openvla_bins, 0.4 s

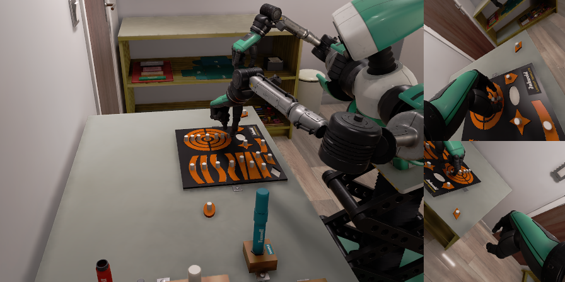R 115 -253 1360, 0 88 48, -92 19 -35, 15, tips 15 25 124, 15 68 125, 6 44 74, -9 40 65, -21 39 59. L 50 -36 1123, -4 88 48, 45 45 -78, 17, tips 15 -25 124, 15 -69 126, 6 -45 71, -10 -40 65, -21 -40 58. Base. Camera 550, 0 -88 -48

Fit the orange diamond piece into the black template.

128 128 128 128 128 128 42 128 128 128 128 128 128 128 128 128 128 128 128 128 128 128 147 91 171 128 177 152 46 128 128 128 128 128 128 128 128 129 128 128 128 128 129 129 128 128 128
